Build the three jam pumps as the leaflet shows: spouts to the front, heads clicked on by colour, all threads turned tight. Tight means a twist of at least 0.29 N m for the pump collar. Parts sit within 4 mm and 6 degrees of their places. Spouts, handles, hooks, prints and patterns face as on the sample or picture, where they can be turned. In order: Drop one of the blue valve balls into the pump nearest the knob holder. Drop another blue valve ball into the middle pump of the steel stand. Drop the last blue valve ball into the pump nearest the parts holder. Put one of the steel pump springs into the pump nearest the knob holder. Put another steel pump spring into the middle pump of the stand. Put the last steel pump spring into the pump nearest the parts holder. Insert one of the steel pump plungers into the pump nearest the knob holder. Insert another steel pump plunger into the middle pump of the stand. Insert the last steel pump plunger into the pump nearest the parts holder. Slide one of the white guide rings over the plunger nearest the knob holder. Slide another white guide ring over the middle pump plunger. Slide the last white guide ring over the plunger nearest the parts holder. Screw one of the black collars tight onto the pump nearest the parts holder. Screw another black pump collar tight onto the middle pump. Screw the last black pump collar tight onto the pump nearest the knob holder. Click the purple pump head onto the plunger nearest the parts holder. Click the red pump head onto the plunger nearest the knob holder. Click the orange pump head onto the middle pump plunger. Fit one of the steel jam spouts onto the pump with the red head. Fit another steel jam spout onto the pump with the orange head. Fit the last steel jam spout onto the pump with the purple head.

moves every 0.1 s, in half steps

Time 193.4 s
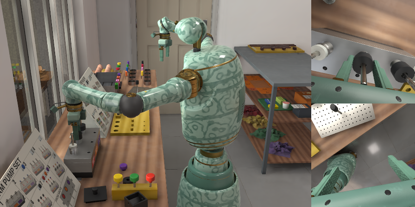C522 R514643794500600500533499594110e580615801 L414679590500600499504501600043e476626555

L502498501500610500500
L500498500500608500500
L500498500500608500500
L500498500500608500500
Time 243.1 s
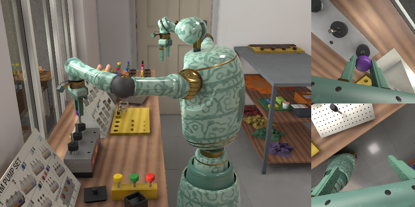C522 R514643795500600500533500594110e580615801 L412662613500600499448501585031e468611568

L500512500500536500500
L501518498500528500500
L501526498
L501532498
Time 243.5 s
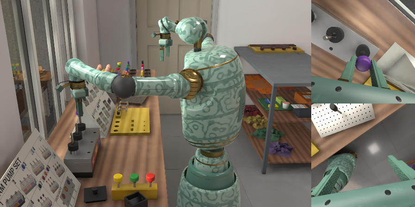C522 R515643795500600500533500594110e580615801 L413662613499600500462500592031e468612568

L501540498
L501542498
L496502499500500500500
hold
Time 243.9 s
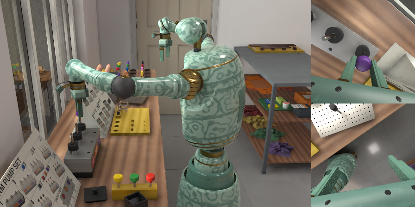C522 R514643795500600500533500594110e580616801 L412663614499600500462500593031e468612568

hold
hold
L501498498
L501500498500500497500
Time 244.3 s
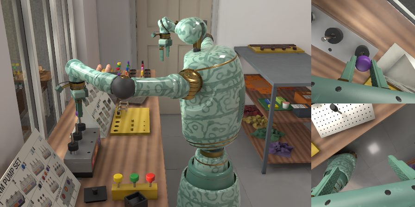C522 R514643795500600500533500594110e580615801 L412663614498600500462500593031e468612567

L502502497
L505506496498498496500
hold
L501506498500500497500
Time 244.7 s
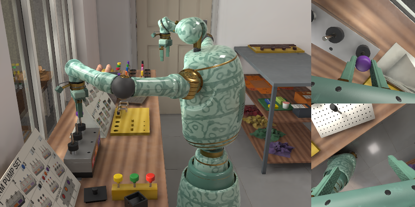C522 R514643795500600500533500594110e580615801 L413663613500600499462501592031e468612568

hold
hold
L501506498500500500516
hold
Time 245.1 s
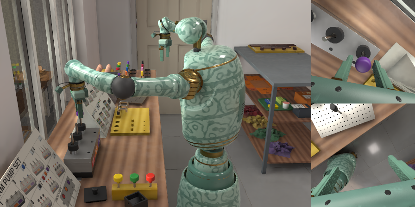C522 R514643795500600500533500594110e580615801 L413664613501600499462501592047e468612568

hold
hold
L501494498
L501486498
